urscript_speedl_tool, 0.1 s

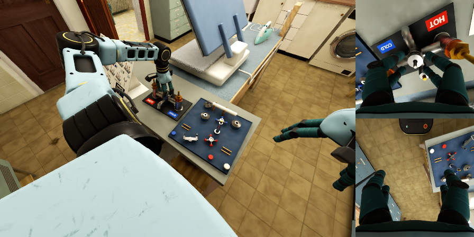R 302 301 120, 0 100 0, -59 0 81, 112, tips 19 -66 131, 19 66 131, -19 66 131, -19 -66 131. L -72 526 575, 0 100 0, -49 0 87, 39, tips 18 28 131, 19 -27 131, -19 -27 131, -19 27 131. Base. Head 54 53. Camera 633, 0 81 59, 100 0 0

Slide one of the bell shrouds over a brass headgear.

speedl(in_tool([0.000, 0.000, 0.000, 0.00, 0.00, 0.00]), a=5) # right
rq_move(0) # right
set_thumb([0.000, 0.000, 0.000]) # right
set_index([0.000, 0.000, 0.000]) # right
set_middle([0.000, 0.000, 0.000]) # right
set_ring([0.000, 0.000, 0.000]) # right
speedl(in_tool([-0.024, -0.040, -0.143, 0.03, 0.02, -0.01]), a=5) # left
rq_move(155) # left
set_thumb([0.000, 0.000, 0.000]) # left
set_index([0.000, 0.000, 0.000]) # left
set_middle([0.000, 0.000, 0.000]) # left
set_ring([0.000, 0.000, 0.000]) # left
set_base([0.000, 0.000, 0.00])
set_head([0.00, 0.00])
